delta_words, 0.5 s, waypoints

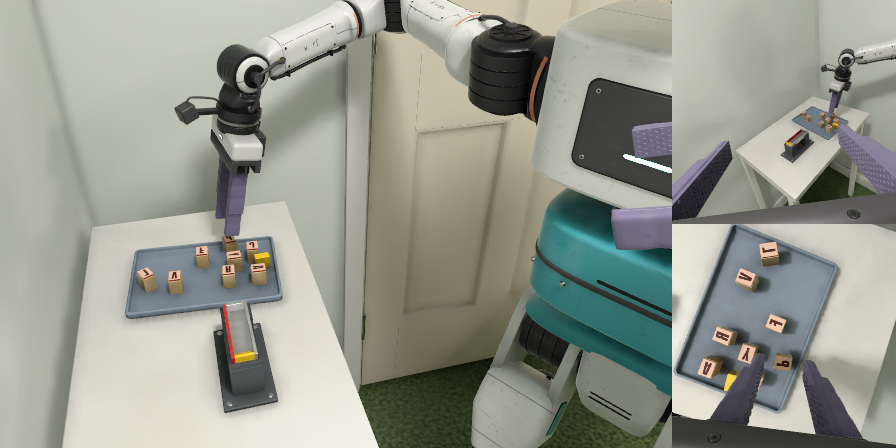R -183 543 829, -18 98 -8, -41 0 91, 47. L 215 198 356, -82 37 43, 47 0 88, 128. Base. Camera 614, 0 55 83, 100 0 0

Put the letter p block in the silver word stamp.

R down 23 cw 1 close 11 L right 0 B500500500
